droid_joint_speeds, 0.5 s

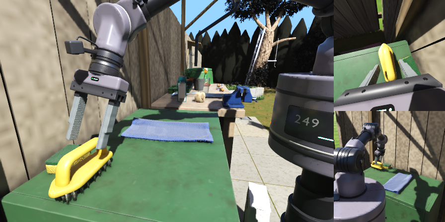R joints 24 70 50 6 53 -94, 696 -230 96, 36 11 -93, 66 -73 17, 65. Torso joints 278. Camera 727 156 251, -51 -82 -26, -85 53 -1

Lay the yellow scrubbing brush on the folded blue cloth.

[-0.03, 0.22, -0.25, -0.01, 0.01, 0.05, 0.41, 0.000]
